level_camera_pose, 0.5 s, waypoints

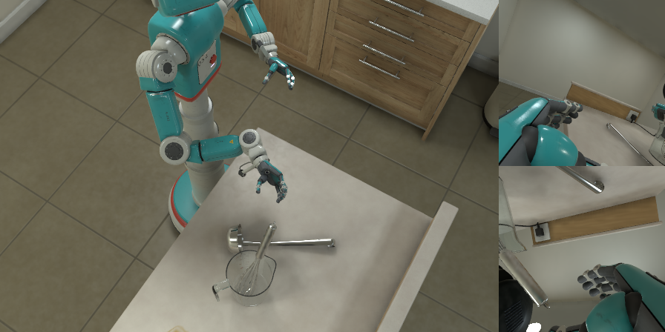R 35 1272 588, -16 -28 -95, 90 36 -25, 48, tips 10 2 82, 14 60 82, 3 60 83, -8 59 80, -18 60 72. L 67 1314 970, -24 12 -96, -96 13 25, 63, tips 10 8 81, 14 -69 82, 3 -70 83, -8 -70 80, -19 -69 68. Camera 2390, -1 88 47, 100 1 0
R509818397484472405590536475048t500500500i500500500m500500500r500500500l500500500 L517828493476512404404513525063t500500500i500500500m500500500r500500500l500500500

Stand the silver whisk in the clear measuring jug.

done
